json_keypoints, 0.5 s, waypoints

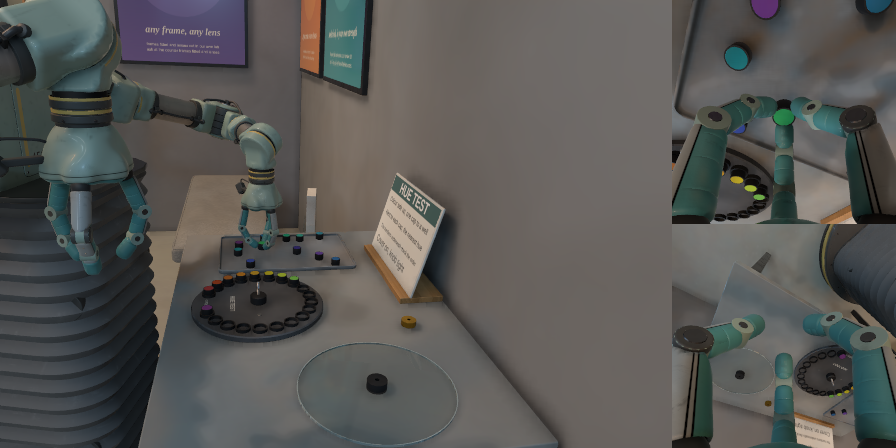R 360 -320 254, 0 0 -100, -30 95 0, 39, tips 0 -28 147, 24 14 147, -24 14 147. L 414 273 43, 1 0 -100, 21 98 0, 16, tips 0 16 146, 14 -8 146, -14 -8 145. Base. Camera 676 -838 491, -7 94 -33, 99 9 5
{"right": {"points": [360.9, -320.5, 374.3, 369.3, -348.6, 254.2, 351.5, -291.9, 254.4], "thumb": [0.0, -27.8, 146.5], "index": [24.0, 13.7, 146.7], "middle": [-24.0, 13.8, 146.7]}, "left": {"points": [413.8, 273.6, 163.3, 418.2, 290.8, 43.2, 410.6, 255.8, 43.3], "thumb": [0.0, 15.6, 145.5], "index": [13.7, -7.9, 145.5], "middle": [-14.3, -7.8, 145.4]}, "base": [0.0, 0.0, 0.000]}

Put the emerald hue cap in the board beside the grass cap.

{"right": {"points": [361.1, -321.0, 374.5, 369.5, -349.2, 254.4, 351.7, -292.3, 254.6], "index": [24.3, 13.9, 146.8], "middle": [-24.3, 13.9, 146.8]}, "left": {"points": [483.0, 180.7, 184.8, 485.4, 190.8, 64.8, 481.4, 169.9, 64.8], "thumb": [0.0, 6.9, 141.6], "index": [2.0, -1.0, 138.8], "middle": [-2.2, -1.7, 139.2]}, "base": [0.0, -0.4, -0.001]}
